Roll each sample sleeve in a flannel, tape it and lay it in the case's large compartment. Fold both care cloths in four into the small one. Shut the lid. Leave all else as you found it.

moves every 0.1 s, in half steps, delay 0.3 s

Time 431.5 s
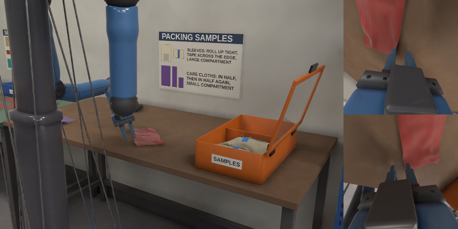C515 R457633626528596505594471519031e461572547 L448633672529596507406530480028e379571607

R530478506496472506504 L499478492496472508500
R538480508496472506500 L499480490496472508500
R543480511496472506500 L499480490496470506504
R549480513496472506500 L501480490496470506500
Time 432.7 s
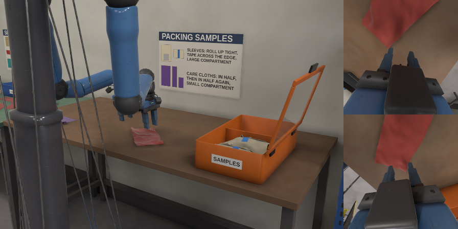C515 R481620634508599506568490573044e464571551 L447621665509599508433512426042e382571608

R517500523498472502504 L503500484496472500500
R515500523498472502500 L503500484496472498500
R513498523498472504500 L505500484496472498504
R511500523498472504500 L505500482496472498500
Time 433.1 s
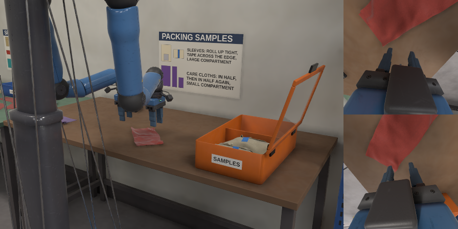C515 R486620639503600505550494586048e467570558 L447620662504600507451508413046e383571608

R511500523498472502504 L505500482496472498500
R511500523498472502500 L505500482496470498500
R509500523498470504500 L505502482496470498504
R506500524500470504500 L505502482496472498500
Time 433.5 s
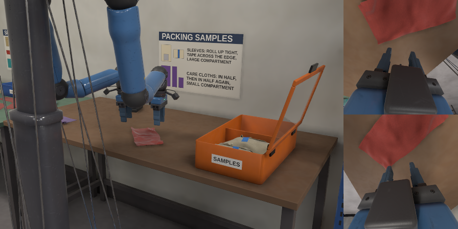C515 R489620644499600503530497595052e469568564 L448620658505600505471506404050e383571607

R504502524500472504504 L507500480496472498500
R502502526498472504500 L507502480496472496500
R500502528498472502500 L507502480496472496504
R498502528498472502500 L507502480496472498500
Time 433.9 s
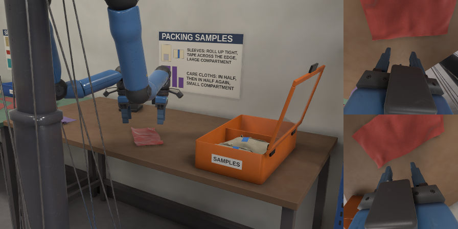C515 R491620649496600501507499600056e471566571 L449620654505600503494504400054e382571606

R496502526498474502500 L507504480498474498500
R497500516500484502500 L503504488498484500500
R498500504500494502503 L500500496
hold
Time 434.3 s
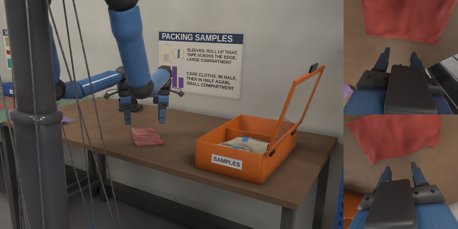C515 R491621655494600498486501599056e473563578 L451621650507600502516501401058e381571605

hold
hold
hold
hold
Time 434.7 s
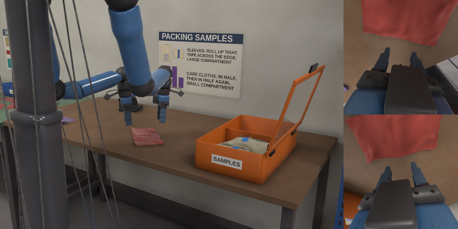C515 R490621657493600497481501598056e474561581 L451621649507600502520500402058e381571605

hold
R486524495502500498500 L516524503502500496500
R472550492502500494500 L532546506502500494500
R470554492500500494497 L532550506500500494500
R474546494500500494500 L528544506500500494497
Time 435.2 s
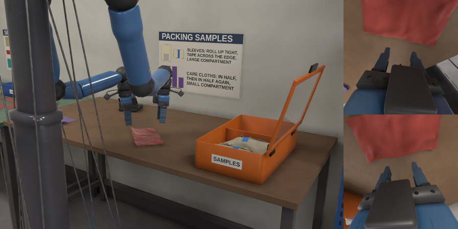C515 R490621657493600498481501598059e474562581 L452622649507600502520501402058e381571605

R480540495502500496500 L520538503502500494500
R488532497502500496500 L512532501502500494500
R496524498 L506524500
R498520500 L502518500500500498500
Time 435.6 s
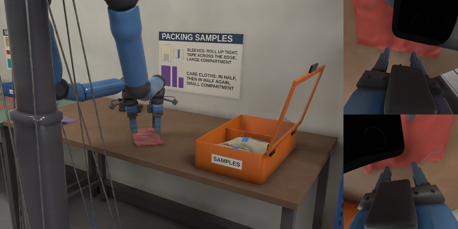C515 R484633655498600498481501598059e471563578 L459633650511599503520501402058e384571606

R500516500 L500516500
R500510500 L500512500
R500506500
L500502500
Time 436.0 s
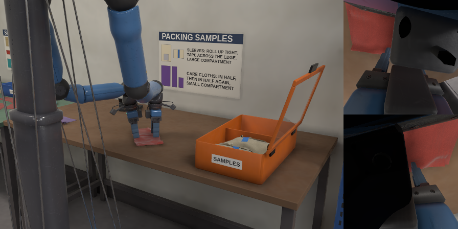C515 R483639655499600499481501598056e470563578 L460638650514599504520501402055e384571607

hold
hold
R500504500498500500492 L500502500500500500494
hold
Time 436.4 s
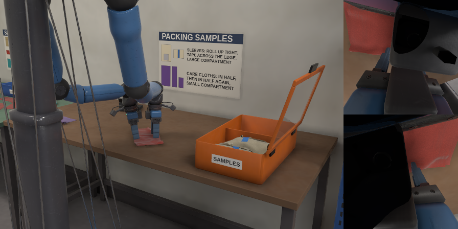C515 R483639655499600500481500598056e470563578 L460639650514599504520501402055e384571607

R500504498500500500500 L500502500500500500494
R500504498
hold
hold
R500504498498500500494 L500502502502500500493
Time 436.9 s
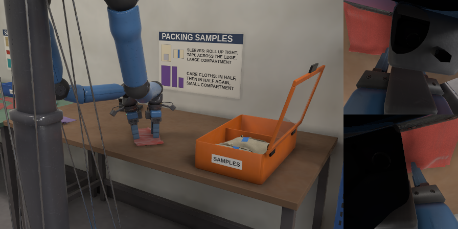C515 R483639655500600499481500598049e470563578 L460639650514599503520500402049e384571607

hold
L500502500500500500500
L500502500500500500504
hold
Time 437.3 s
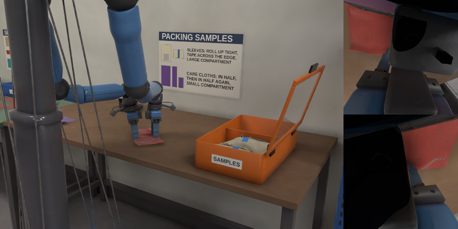C515 R483639655500600499481501598042e470563578 L460639650514599504520501402049e384571607

hold
R500504498500500502494 L500502502500500500494
hold
L500502500500500500493
hold
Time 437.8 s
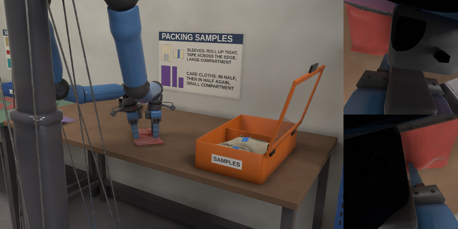C515 R483639655500600499481501598042e470563578 L460639650514599503520500402043e384571607

hold
hold
R500504500500500500493 L500502502502500502494
hold
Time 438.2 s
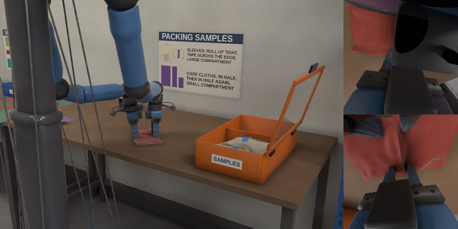C515 R483639655499600500481500598037e470563578 L460639650515599503520500402036e384571607

L500502500500500500500
R500504498498500500500
R500504498498500500494 L500502500500500500493
hold
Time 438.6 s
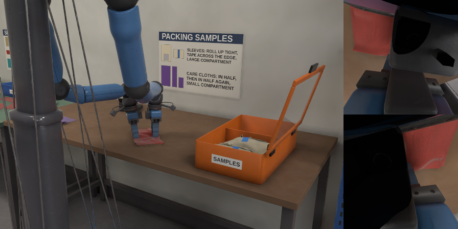C515 R483639655499600500481500598030e470563578 L460639650514599504520501402030e384571607

hold
hold
R500504498500500500493 L498502502500500500494
hold
L500502500
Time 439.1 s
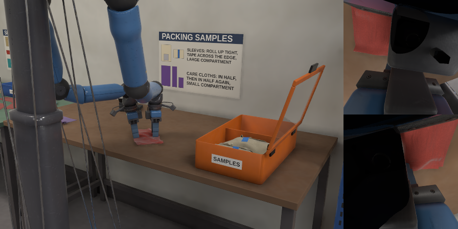C515 R483639655500600499481501598024e470563579 L460639650514599503520500402023e384571607

hold
R500504498498500500493 L500502500500500500493
hold
L498502500500500500494
hold
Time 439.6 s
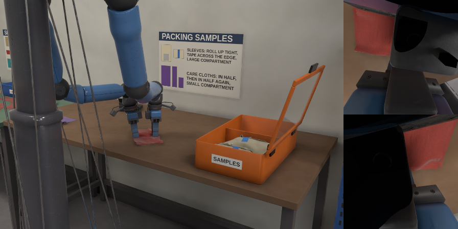C515 R483639655500600500481500598018e470563578 L460639650514599503520500402017e384571607

R500504500500500502495 L498504500500500502503
hold
R500504498500500500500
hold
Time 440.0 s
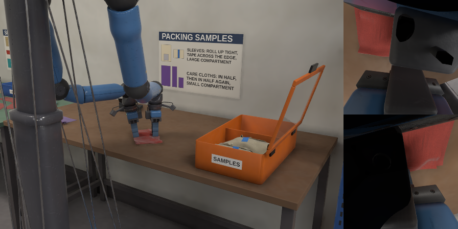C515 R483639655500600499481501598012e470563579 L460639650515599504520500402005e384571607

R500504500500500500495 L498502500500500500495
hold
hold
hold
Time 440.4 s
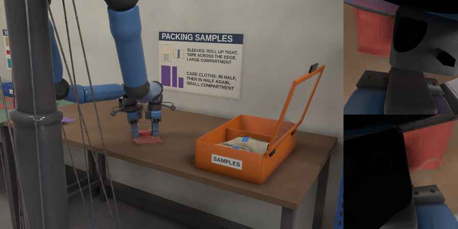C515 R483639655499600499481500598011e470563578 L460639650514599504520501402007e384571607

hold
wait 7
R500500498500500500510
R500494498500500500514
R500494498
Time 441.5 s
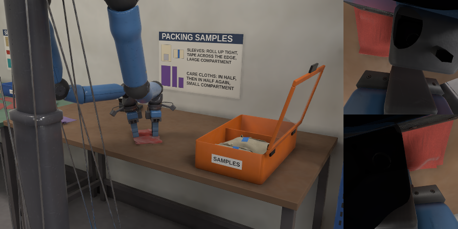C515 R483639655499600499481500598010e470563578 L460639650515599504520501402004e384571607

R502496496500500500526
R502496494
R500498494
R500500496
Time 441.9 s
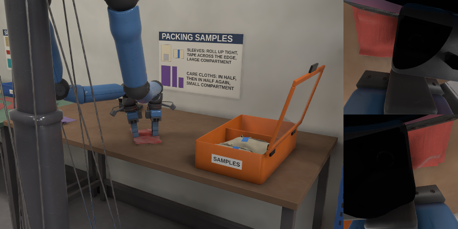C515 R483638654499600499481500598015e470564578 L460639650514599504520501402004e384571607

hold
R500504500
R500508500
R500508500
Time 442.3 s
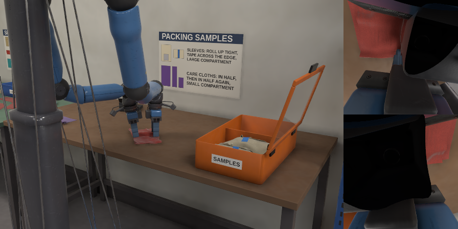C515 R483638653499600499481500598036e470564576 L460639650514599504520501402004e384571606

R500506500
hold
hold
hold
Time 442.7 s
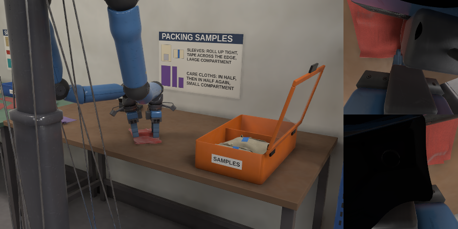C515 R483639653499600499481500598036e470564577 L460639650514599504520501402004e384571606

R500504500500500500493 L500502500
hold
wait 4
R500504500498500500494
hold
